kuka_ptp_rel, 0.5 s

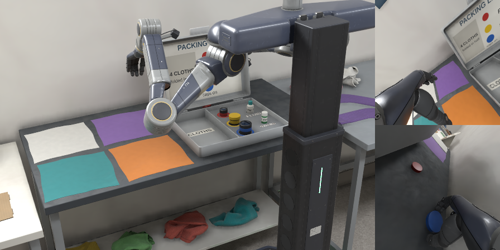R joints 2 72 -63 2 104 -63 -99, 690 -106 15, 16 -1 -99, 18 98 2, 64, tips 15 7 124, 24 86 125, 6 87 125, -10 40 66, -21 39 59. L joints 103 71 -50 121 85 -97 8, 328 401 293, 0 0 -100, -100 0 0, 96, tips 15 12 123, 21 -106 124, 4 -106 125, -13 -107 122, -28 -104 102. Torso joints 636. Base. Camera -1224 949 924, 81 -37 -45, -43 -90 -3

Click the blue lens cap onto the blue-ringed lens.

R: PTP_REL {A1 0.14, A2 -0.06, A3 -0.05, A4 0.27, A5 -0.05, A6 0.02, A7 0.14}
R: GRIP(52.6)
R: SET_thumb({thumb_x 0.3, thumb_y 9.1, thumb_z -0.5})
R: SET_index({index_x -0.4, index_y -7.6, index_z 0.0})
R: SET_middle({middle_x 0.0, middle_y -8.6, middle_z 0.0})
